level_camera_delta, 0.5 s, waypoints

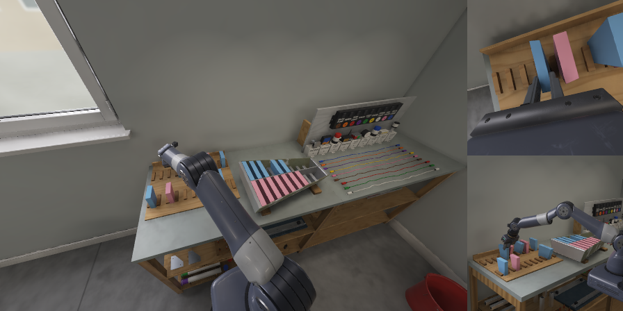R -339 663 673, -13 86 49, 96 0 27, 20. Base. Camera 760, 0 65 76, 100 0 0

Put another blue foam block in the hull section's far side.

R503422500500500500496 B500500500
